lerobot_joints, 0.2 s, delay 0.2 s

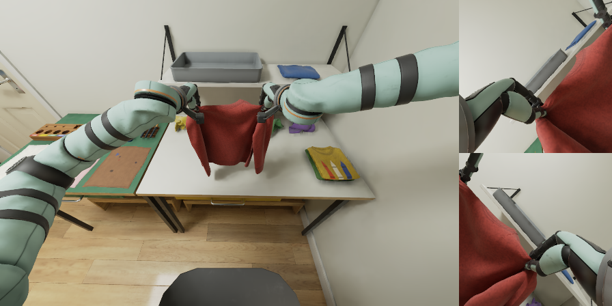R joints 124 61 -114 117 -164 59 -89, 573 -107 1153, 50 9 -86, 85 16 51, 0, tips 13 31 105, 19 42 105, 3 38 104. L joints 67 47 -40 117 54 -96 87, 573 106 1153, 51 -8 -85, -84 13 -52, 0, tips 15 -30 105, 18 -41 105, 4 -36 104. Torso joints 278. Base. Head 0 41. Camera 124 0 1406, 69 0 -73, 0 -100 0
{"right_j1.pos": 123.9, "right_j2.pos": 61.2, "right_j3.pos": -113.5, "right_j4.pos": 116.8, "right_j5.pos": -163.7, "right_j6.pos": 58.9, "right_j7.pos": -89.0, "right_grip.pos": 0, "right_thumb_x.pos": 13.5, "right_thumb_y.pos": 30.7, "right_thumb_z.pos": 104.5, "right_index_x.pos": 18.7, "right_index_y.pos": 41.5, "right_index_z.pos": 105.4, "right_middle_x.pos": 3.3, "right_middle_y.pos": 37.6, "right_middle_z.pos": 104.3, "left_j1.pos": 66.7, "left_j2.pos": 47.5, "left_j3.pos": -39.7, "left_j4.pos": 116.5, "left_j5.pos": 53.7, "left_j6.pos": -95.5, "left_j7.pos": 87.4, "left_grip.pos": 0, "left_thumb_x.pos": 15.1, "left_thumb_y.pos": -29.8, "left_thumb_z.pos": 104.5, "left_index_x.pos": 18.3, "left_index_y.pos": -40.7, "left_index_z.pos": 105.1, "left_middle_x.pos": 3.9, "left_middle_y.pos": -35.7, "left_middle_z.pos": 103.5, "t1.pos": 277.8, "forward.pos": 0.0, "left.pos": 0.0, "turn_left.pos": 0.0, "pan.pos": 0.1, "tilt.pos": 41.4}

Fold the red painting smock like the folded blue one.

{"right_j1.pos": 123.9, "right_j2.pos": 61.3, "right_j3.pos": -113.6, "right_j4.pos": 116.9, "right_j5.pos": -163.8, "right_j6.pos": 59.0, "right_j7.pos": -88.9, "right_grip.pos": 0, "right_thumb_x.pos": 18.9, "right_thumb_y.pos": 71.6, "right_thumb_z.pos": 77.8, "right_index_x.pos": 13.2, "right_index_y.pos": 11.6, "right_index_z.pos": 86.1, "right_middle_x.pos": 5.2, "right_middle_y.pos": 25.9, "right_middle_z.pos": 95.8, "left_j1.pos": 66.8, "left_j2.pos": 47.5, "left_j3.pos": -39.7, "left_j4.pos": 116.5, "left_j5.pos": 53.8, "left_j6.pos": -95.5, "left_j7.pos": 87.3, "left_grip.pos": 0, "left_thumb_x.pos": 19.7, "left_thumb_y.pos": -71.5, "left_thumb_z.pos": 77.6, "left_index_x.pos": 12.8, "left_index_y.pos": -12.5, "left_index_z.pos": 85.6, "left_middle_x.pos": 4.8, "left_middle_y.pos": -24.7, "left_middle_z.pos": 96.3, "t1.pos": 277.8, "forward.pos": 0.0, "left.pos": 0.0, "turn_left.pos": 0.0, "pan.pos": 0.0, "tilt.pos": 41.3}
